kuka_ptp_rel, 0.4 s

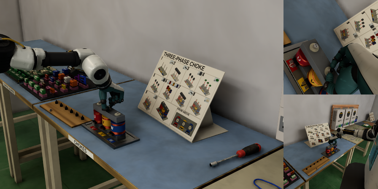R joints 1 62 67 85 -49 -38, 390 -631 100, 0 -1 -100, 99 13 0, 4, tips 17 33 106, 18 61 108, 7 43 71, -10 40 63, -22 39 57. Torso joints 447. Base. Camera -654 -1461 663, 78 51 -35, 54 -84 -1

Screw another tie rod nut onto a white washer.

PTP_REL {A1 15.37, A2 -4.31, A3 -15.57, A4 0.94, A5 -16.27, A6 -25.64}
GRIP(3.7)
